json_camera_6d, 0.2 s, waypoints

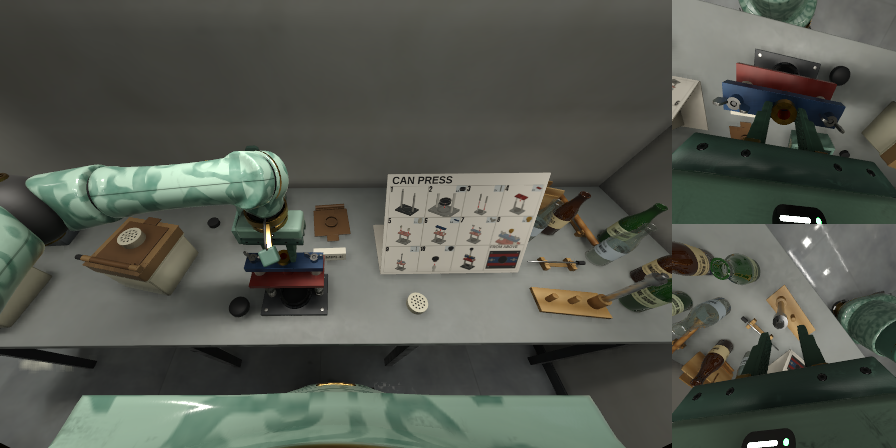R 709 87 459, -1 63 78, -50 67 -55, 38. L -113 67 491, 1 63 78, -100 -1 2, 33. Base. Head 0 52. Camera 1427, 0 -62 -78
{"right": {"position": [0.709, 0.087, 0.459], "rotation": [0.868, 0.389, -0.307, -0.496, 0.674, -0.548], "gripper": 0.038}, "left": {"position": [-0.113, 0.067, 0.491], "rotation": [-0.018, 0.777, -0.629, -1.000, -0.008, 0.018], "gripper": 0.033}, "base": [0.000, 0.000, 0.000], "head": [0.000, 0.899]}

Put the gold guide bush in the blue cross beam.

{"right": {"position": [0.708, 0.087, 0.459], "rotation": [0.868, 0.389, -0.307, -0.496, 0.674, -0.548], "gripper": 0.038}, "left": {"position": [-0.113, 0.070, 0.495], "rotation": [-0.009, 0.772, -0.636, -1.000, 0.004, 0.019], "gripper": 0.000}, "base": [0.000, 0.001, 0.000], "head": [0.001, 0.900]}
